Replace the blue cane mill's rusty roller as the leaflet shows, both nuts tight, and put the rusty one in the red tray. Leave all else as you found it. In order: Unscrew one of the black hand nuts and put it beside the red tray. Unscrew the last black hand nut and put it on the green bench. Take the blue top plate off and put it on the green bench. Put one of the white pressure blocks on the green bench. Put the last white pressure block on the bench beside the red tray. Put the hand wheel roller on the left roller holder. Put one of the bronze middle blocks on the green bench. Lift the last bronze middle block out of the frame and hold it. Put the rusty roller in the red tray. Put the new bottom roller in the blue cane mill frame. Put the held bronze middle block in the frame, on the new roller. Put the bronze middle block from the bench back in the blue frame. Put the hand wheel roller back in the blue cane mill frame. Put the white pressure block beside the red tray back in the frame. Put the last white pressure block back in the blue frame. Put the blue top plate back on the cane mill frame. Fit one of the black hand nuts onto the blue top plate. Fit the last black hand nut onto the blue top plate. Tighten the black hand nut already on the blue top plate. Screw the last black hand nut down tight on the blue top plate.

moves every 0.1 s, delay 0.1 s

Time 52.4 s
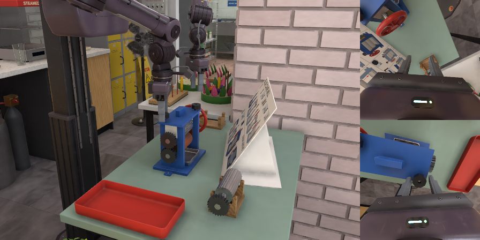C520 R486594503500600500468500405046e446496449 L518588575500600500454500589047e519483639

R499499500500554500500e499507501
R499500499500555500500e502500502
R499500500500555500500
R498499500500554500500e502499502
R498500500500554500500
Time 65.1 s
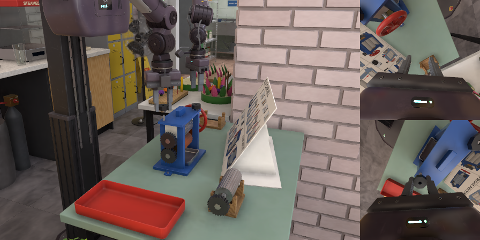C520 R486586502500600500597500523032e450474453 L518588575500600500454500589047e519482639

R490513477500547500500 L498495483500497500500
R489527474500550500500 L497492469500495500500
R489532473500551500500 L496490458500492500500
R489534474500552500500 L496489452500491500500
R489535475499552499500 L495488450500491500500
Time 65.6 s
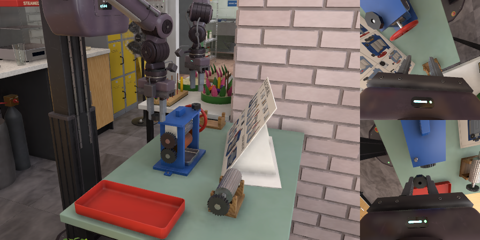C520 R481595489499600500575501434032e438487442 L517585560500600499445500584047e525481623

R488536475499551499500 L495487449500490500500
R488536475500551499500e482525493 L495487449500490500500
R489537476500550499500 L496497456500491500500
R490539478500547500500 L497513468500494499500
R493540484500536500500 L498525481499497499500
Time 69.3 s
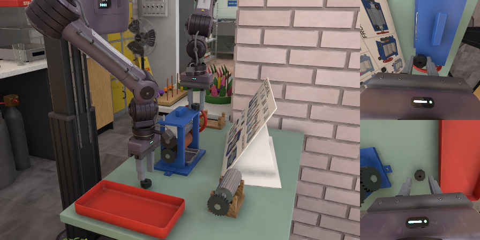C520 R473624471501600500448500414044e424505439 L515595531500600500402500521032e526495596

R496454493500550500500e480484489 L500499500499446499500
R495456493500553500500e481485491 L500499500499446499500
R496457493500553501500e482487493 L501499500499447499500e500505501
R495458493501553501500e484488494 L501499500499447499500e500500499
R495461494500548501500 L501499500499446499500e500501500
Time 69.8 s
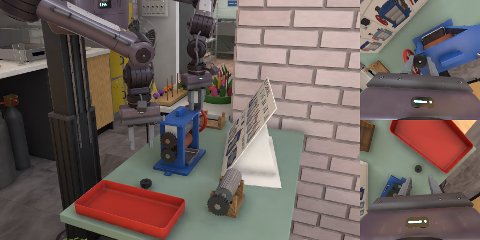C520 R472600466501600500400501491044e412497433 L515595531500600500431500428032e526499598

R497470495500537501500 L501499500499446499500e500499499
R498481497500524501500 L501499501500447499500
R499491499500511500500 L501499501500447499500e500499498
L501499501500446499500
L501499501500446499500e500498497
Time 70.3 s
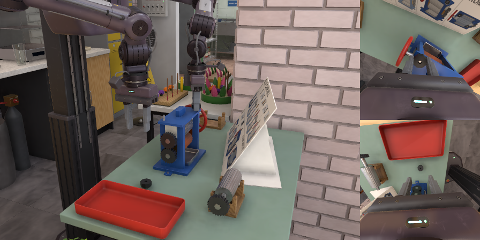C520 R470588464500600500408500539044e409494432 L515595530500600500515500401032e526499598

L501499501500447499500e500498496
L501499501500447499500e500499497
L501499502500446499500e500499498
L501499502500446499500e500500499
L501499502500446500500e500499498
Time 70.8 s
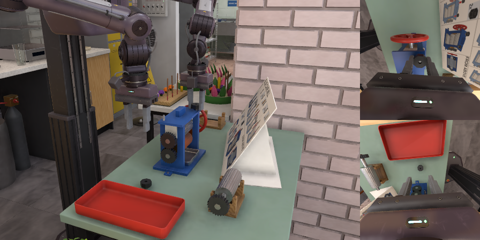C520 R470588464500600500408500539044e409494432 L515595530500600500592500461032e526499598

L501499502500447500500
L500499502500447500500e500499498
L500499502500447500500
L500499502500450500500e499505500
L500499502500457500500
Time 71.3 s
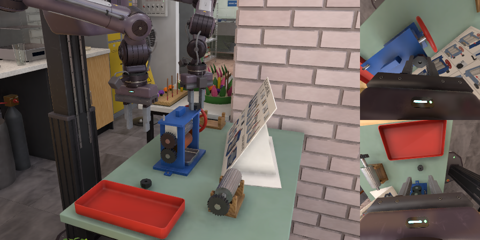C520 R470588464500600500408500539044e409494432 L516595530500600500582500557032e526500599

L500499502500468500500
L500499502500484500500
hold
hold
hold
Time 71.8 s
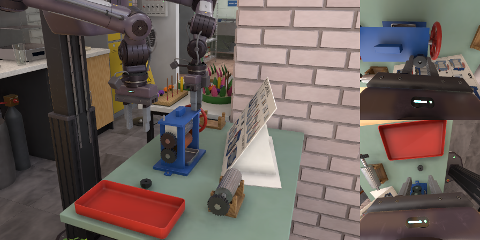C520 R470588464500600500408500539044e409494432 L516595530500600500546500589032e525502600

hold
R500499503
R501499504
hold
hold
L499499501500500500514
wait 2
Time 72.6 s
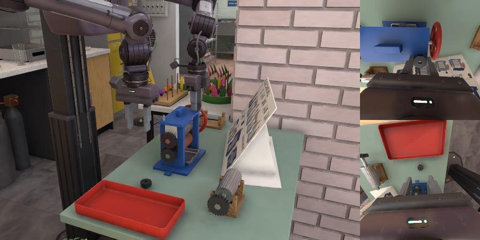C520 R471588465500600500408500539044e410494432 L516595530500600500546500589032e525502599

hold
L499500502500501500500
L499500502500511500500
L499500501500527500500
L499499501500541500500e502489494
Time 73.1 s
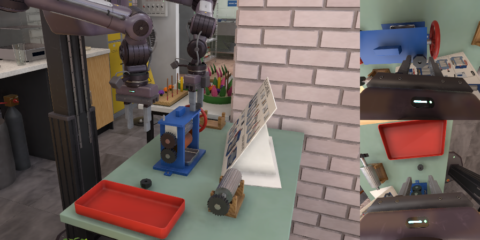C520 R471588465500600500408500539044e410494432 L516595530500600500557500582046e525502599

L500499501500550500500
L500499501500553500500
L499499501500554500500
L499499502500554500500e501487493
L499499502500554500500
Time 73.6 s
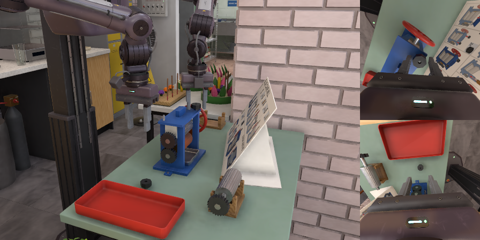C520 R471588465500600500408500539044e409494432 L516595530500600500600500490046e526495597

L499499501500554500500e501484493
L499500501500555499500
L500499501500555499500
L499499501500554500500
L499499502500554500500e499485491
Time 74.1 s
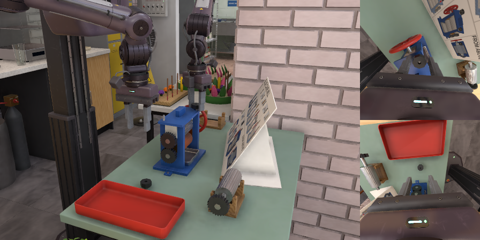C520 R471588465500600500408500539044e409494432 L516595530500600500542500409046e526487593

L500499502500554500500
L500499501500554500500
L499500501500554500500e497485489
L499499501500554500500
L500499501500554500500e498492493
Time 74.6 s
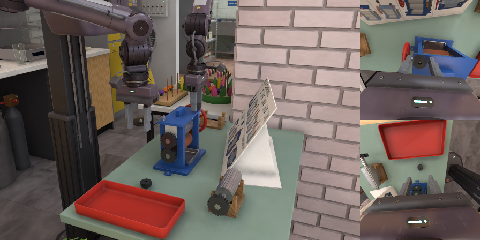C520 R471589465500600500408500539044e409494432 L516595530500600500453500412046e525480589

L499499501500555500500e499497496
L499500502500554500500e500501499
L500500502500554500500e501504502
L500499502500554500500e500500500
L499499501500549500500e500502500
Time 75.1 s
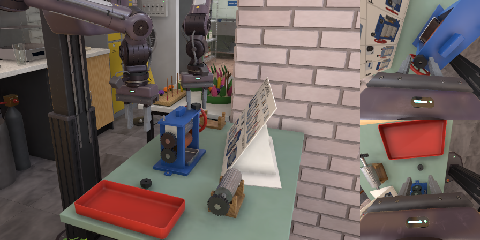C520 R471589465500600500408500539044e410494432 L516595531500600500400500506046e525478587

L499499501500541500500
L499500502500527500500
L499499501500512500500
L500499501
hold
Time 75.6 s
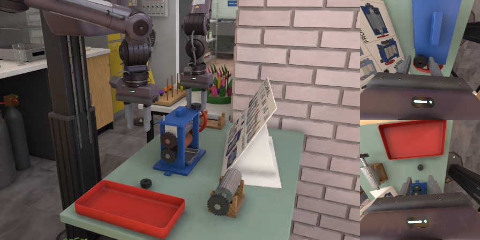C520 R471588465500600500408500539044e409494432 L516595530500600500412500547046e525477587

L500500502500499500460
L499500502500500500460
L499499501500500500460
L499499501499500500460
hold
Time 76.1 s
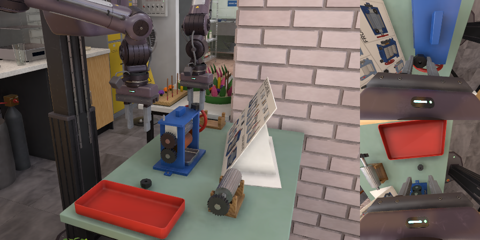C520 R471588465500600500408500539044e409494432 L515595531500600500412500547032e525477587

L500499500500489499500
L500499500499473499500
L500499500499459500500
L500499500499450499500
L500499500499446499500
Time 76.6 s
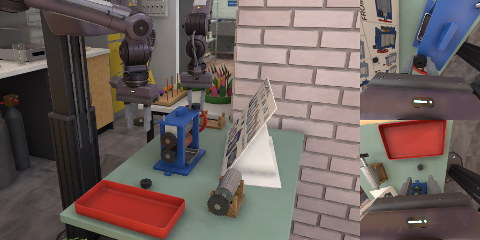C520 R471588465500600500408500539044e409494432 L515595531500600500400500503032e525480589

L500499500499445499500
L501499500499445499500
L501499500499446499500e500514505
L501499500499446499500
L501499501500445499500
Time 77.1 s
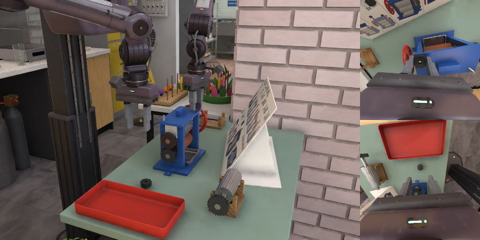C520 R471588465500600500408500539044e410493433 L515595531500600500456500410032e526490595

L501499501500445499500e500511505
L501499501500446499500
L501499501500446499500
L501499501500445499500
L501499501500445499500
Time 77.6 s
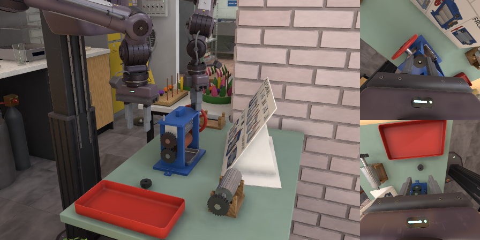C520 R471588465500600500408500539044e410494432 L515595530500600500545500411032e526496597

L501499501500446500500e499505499
L501499501500446500500e500499497
L501499502500446500500e500500500
L501499502500445500500e500499498
L500499502500445500500e500499498
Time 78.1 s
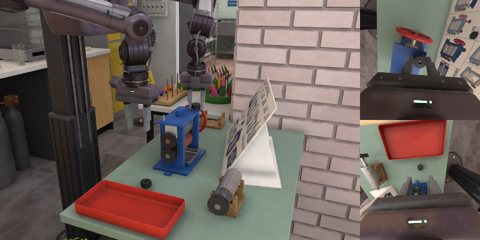C520 R471588465500600500408500539044e410494432 L515595530500600500600500494032e526499599

L500499502500446500500e500498498
L500499502500446500500
L500499502500450500500e499506501
L500499501500458500500
L500499501500473500500
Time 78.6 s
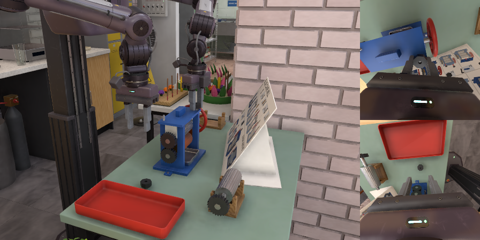C520 R471588465500600500408500539044e410494432 L516595530500600500555500583032e525501599

L500499501500489500500
hold
hold
L500499501500500500514
hold
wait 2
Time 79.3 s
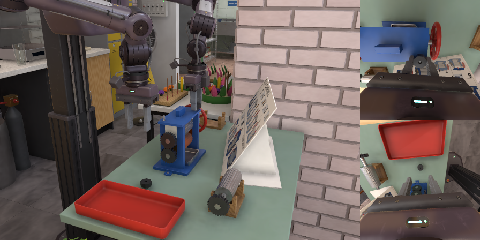C520 R471588465500600500408500539044e410494432 L516595530500600500546500589032e525502599

hold
hold
L498499502500504500500
L498499502500519500500
L499500501500535500500
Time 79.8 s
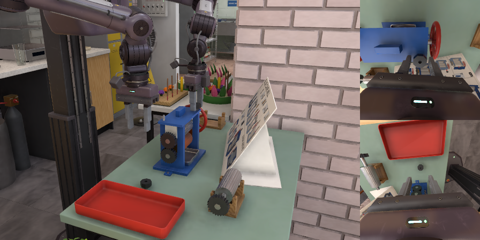C520 R471588465500600500408500539044e410494432 L516595530500600500552500585046e525502599

L500500501500546500500
L500499502500551500500e502487495
L499499501500554500500
L499499501500554500500
L499500502500554500500e501487493
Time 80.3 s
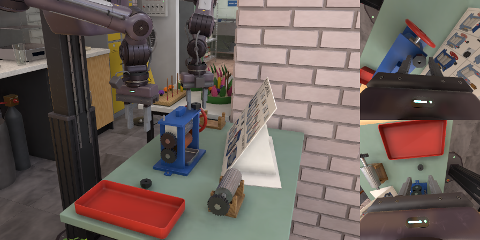C520 R471588465500600500408500539044e410494432 L516595530500600500600500501046e526495597

L499499501500555500500
L499499501500554500500
L499499501500554500500e500485493
L500499501500554500500
L499499501500554500500
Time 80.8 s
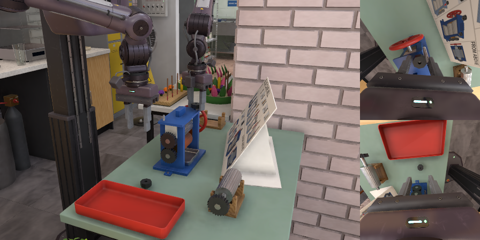C520 R471588465500600500408500539044e409494432 L516595530500600500560500420046e526489594

L499500502500554500500
L499500502500554500500e498485490
L500499501500555500500
L500498501500554499500
L499499501500554500500
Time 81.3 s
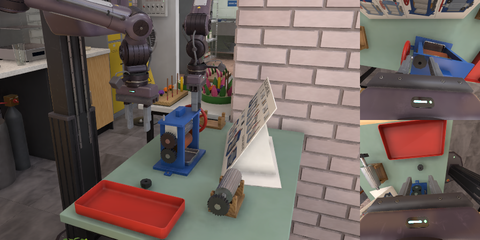C520 R471588465500600500408500539044e409495432 L516595530500600500462500408046e526481589

L499500502500554500500e499494496
L500499502500554500500e500502499
L500499502500554500500e500502499
L499500502500555500500e500501499
L499500501500553500500e500502499
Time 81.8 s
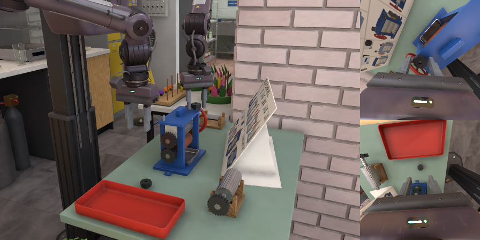C520 R471588465500600500408500539044e410494432 L516595530501600500401501485046e525478587

L499499501500545500500e500501500
L500499501500535500500
L500499502500519500500
L499499501500506500500
hold
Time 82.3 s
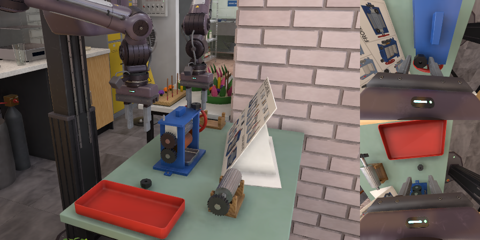C520 R471588465500600500408500539044e409494432 L516595530501600500412500547046e525477587

hold
L500500502500499500460
L500500502500500500460
L500499502500500500460
L499499501
L499499501499500500463
hold
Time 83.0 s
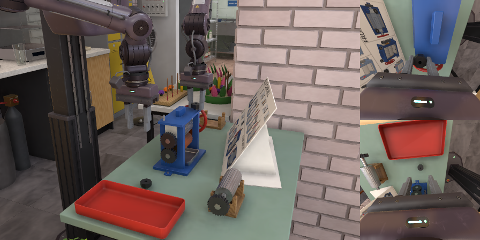C520 R471588465500600500408500539044e409494432 L516595531500600501411500547032e525477587

L500499500499496500500
L500499500499481500500
L500499500499466500500
L500499500499454500500
L500499500499447500500
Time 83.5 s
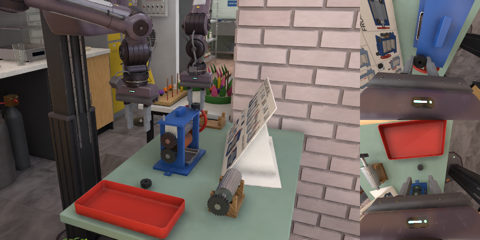C520 R471588465500600500408500539044e409494432 L515595531500600501401500513032e526481589

L500499500499445499500
L500499500499445499500e501515506
L501499500499445499500
L501499500499446499500
L501499500499446499500
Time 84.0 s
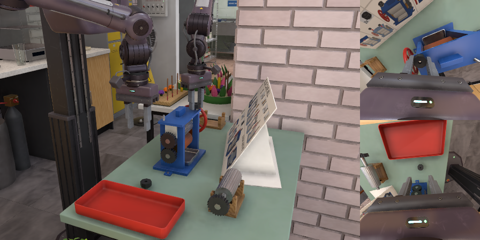C520 R471588465500600500408500539044e410493433 L515595531500600500431500428032e526488593

L501499501499445499500e500511504
L501499501500445499500
L501499501500445499500
L501499501500445499500
L501499501500445499500
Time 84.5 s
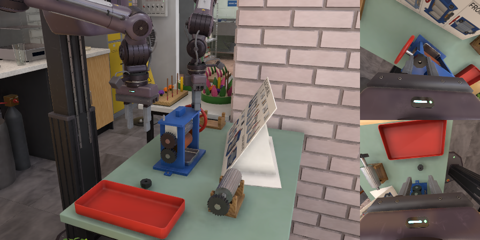C520 R471588465500600500408500539044e409494432 L515595530500600500526500403032e526495597

L501499501500446499500e498511501
L501499501500446499500e500500499
L501499502500445500500
L501499502500445500500e500499498
L501499502500446500500e500498497
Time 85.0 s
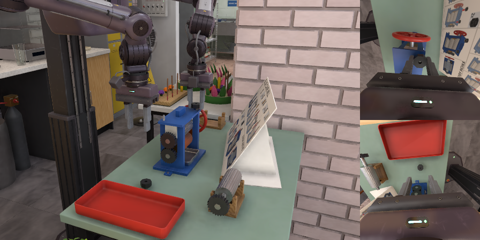C520 R471588465500600500408500539044e410494432 L515594530500600500599500484032e526499599

L500499502500446500500e500500499
L500499502500445500500e500500498
L500499502500448500500
L500499502500455500500
L500499502500464500500
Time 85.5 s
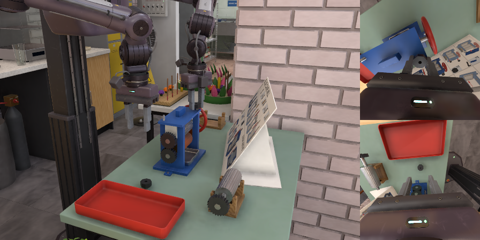C520 R471588465500600500408500539044e409494432 L516594530500600500573500568032e526500599

L500499501500480500500
hold
hold
L500499501500500500514
hold
hold
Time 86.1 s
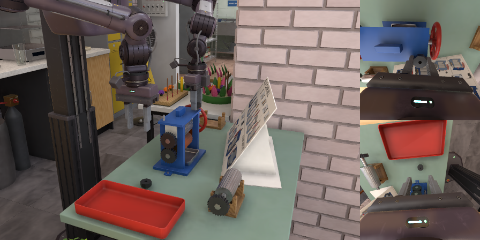C520 R471588465500600500408500539044e409494432 L516594530500600500546500589032e525502599

hold
hold
hold
L498500502500505500500e501495498
L498500502500519500500
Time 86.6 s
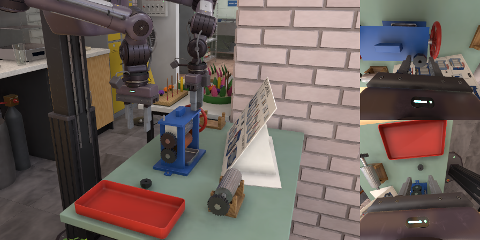C520 R471588465500600500408500539044e410494432 L516594530500600500547500588046e525502599

L499499501500535500500
L499499501500546500500
L499499501500552500500e502487495
L500499502500554500500
L499499501500554500500
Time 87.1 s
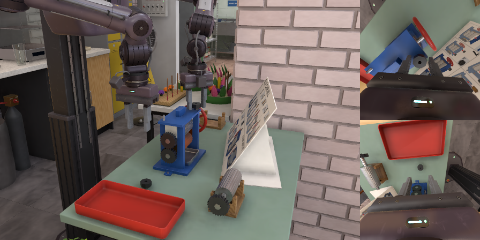C520 R471588465500600500408500539044e409494432 L516594530500600500595500531046e526497598

L499500501500554500500
L499500501500554500500e500487491
L500499501500554499500
L500499502500554499500
L499499502500554500500e500486490
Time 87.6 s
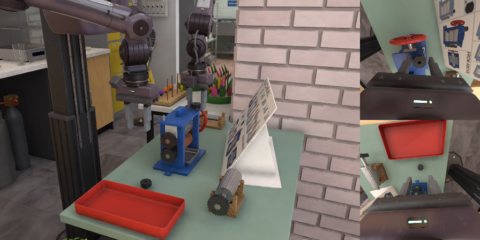C520 R471588465500600500408500539044e410494433 L516595530501600500568500427046e526489594

L499499501500555500500
L500499501500555500500
L500499501500554500500e498484490
L499499502500554500500
L499499501500554500500
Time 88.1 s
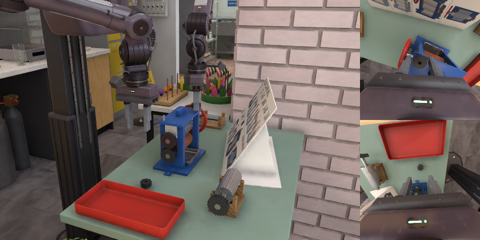C520 R471588465500600500408500539044e409494432 L516594530500600500482500402046e526482590

L499500501500554500500e498493493
L500499501500554500500e498496494
L499500502500554500500e499500497
L499499502500554500500e500500500
L500499502500555500500e500500499
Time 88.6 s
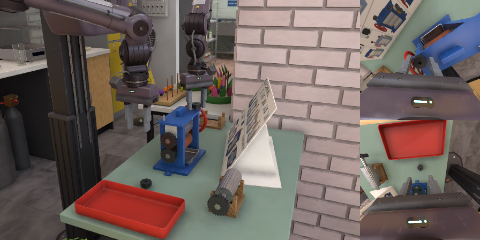C520 R471589465500600500408500539044e409494432 L515595530500600500406500465046e525477587

L500499502500553500500e500502499
L499500501500545500500e500502499
L499500501500535500500
L500499501500519500500
hold
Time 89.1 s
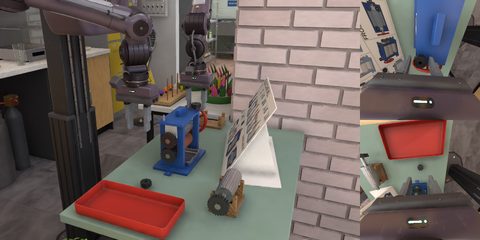C520 R471588465500600500408500539044e410494432 L516594530500600500411500545046e525477587

hold
L499499502499500500460
L499500502499500500460
L500500502500500500460
hold
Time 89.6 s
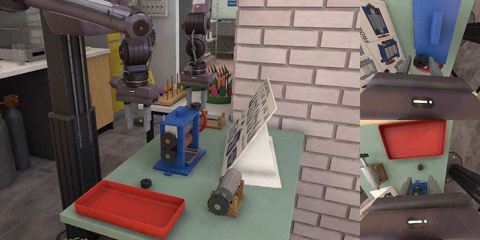C520 R471588465500600500408500539044e409494432 L516594530500600500411500547044e525476587

L499499501500500500463
hold
hold
L500499500500489499500
L500499500500473499500
L500499500500459500500
